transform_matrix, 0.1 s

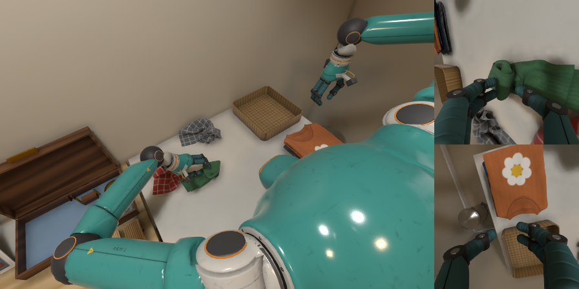R 319 -367 1021, -1 -1 -100, 17 98 -1, 33, tips 0 -26 145, 12 24 147, -12 25 146. L 415 128 848, -6 -60 -80, 7 79 -61, 29, tips 0 23 145, 12 -23 146, -12 -22 147. Base. Camera 1 254 1545, 55 -27 -79, -53 -85 -8
right matrix: -0.985 0.173 -0.006 0.319 0.173 0.985 -0.007 -0.367 0.005 -0.008 -1.000 1.021; gripper: 0.033; thumb: 0.000 -0.026 0.145; index: 0.012 0.024 0.147; middle: -0.012 0.025 0.146
left matrix: -0.996 0.073 -0.061 0.415 0.095 0.792 -0.603 0.128 0.004 -0.606 -0.795 0.848; gripper: 0.029; thumb: 0.000 0.023 0.145; index: 0.012 -0.023 0.146; middle: -0.012 -0.022 0.147
base: 0.000 0.000 0.000

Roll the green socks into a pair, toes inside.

right gripper: 0.034; index: 0.012 0.025 0.146; middle: -0.012 0.026 0.146
left matrix: -0.995 0.090 -0.050 0.415 0.103 0.882 -0.459 0.132 0.003 -0.462 -0.887 0.876; gripper: 0.031; thumb: 0.000 0.026 0.146; middle: -0.012 -0.023 0.147
